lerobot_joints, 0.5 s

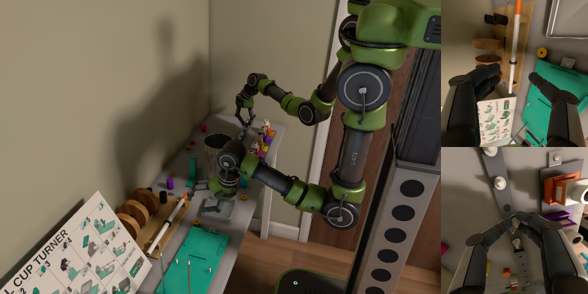R joints 36 17 82 17 -68 150, 525 -516 861, -10 1 -99, -99 13 10, 5, tips 0 -12 146, 12 11 147, -12 11 147. L joints -3 -8 119 0 -106 3, 507 201 929, 71 0 -71, -71 0 -71, 47, tips 0 33 145, 12 -31 147, -12 -31 147. Torso joints 684. Base. Camera 157 1104 1751, 25 -81 -53, -95 -30 2
{"right_j1.pos": 36.0, "right_j2.pos": 16.8, "right_j3.pos": 81.8, "right_j4.pos": 16.5, "right_j5.pos": -68.4, "right_j6.pos": 149.8, "right_grip.pos": 4, "right_thumb_x.pos": 0.0, "right_thumb_y.pos": -11.6, "right_thumb_z.pos": 145.5, "right_index_x.pos": 11.5, "right_index_y.pos": 11.0, "right_index_z.pos": 147.0, "right_middle_x.pos": -11.5, "right_middle_y.pos": 10.6, "right_middle_z.pos": 147.3, "left_j1.pos": -3.4, "left_j2.pos": -8.2, "left_j3.pos": 119.4, "left_j4.pos": -0.3, "left_j5.pos": -105.9, "left_j6.pos": 3.3, "left_grip.pos": 37, "left_thumb_x.pos": 0.0, "left_thumb_y.pos": 32.8, "left_thumb_z.pos": 145.3, "left_index_x.pos": 11.5, "left_index_y.pos": -31.5, "left_index_z.pos": 146.6, "left_middle_x.pos": -11.5, "left_middle_y.pos": -31.5, "left_middle_z.pos": 146.6, "t1.pos": 683.5, "forward.pos": 0.0, "left.pos": 0.0, "turn_left.pos": 0.0}

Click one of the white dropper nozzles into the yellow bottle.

{"right_j1.pos": 32.3, "right_j2.pos": 2.3, "right_j3.pos": 110.6, "right_j4.pos": 20.4, "right_j5.pos": -85.1, "right_j6.pos": 145.2, "right_grip.pos": 0, "right_thumb_x.pos": 0.0, "right_thumb_y.pos": -8.2, "right_thumb_z.pos": 144.5, "right_index_x.pos": 11.5, "right_index_y.pos": 9.3, "right_index_z.pos": 145.9, "right_middle_x.pos": -11.5, "right_middle_y.pos": 7.0, "right_middle_z.pos": 146.0, "left_j1.pos": -3.4, "left_j2.pos": -8.2, "left_j3.pos": 119.3, "left_j4.pos": -0.3, "left_j5.pos": -105.9, "left_j6.pos": 3.3, "left_grip.pos": 38, "left_thumb_x.pos": 0.0, "left_thumb_y.pos": 33.1, "left_thumb_z.pos": 145.4, "left_index_x.pos": 11.5, "left_index_y.pos": -32.1, "left_index_z.pos": 146.2, "left_middle_x.pos": -11.5, "left_middle_y.pos": -32.1, "left_middle_z.pos": 146.2, "t1.pos": 683.5, "forward.pos": 0.0, "left.pos": 0.0, "turn_left.pos": 0.0}
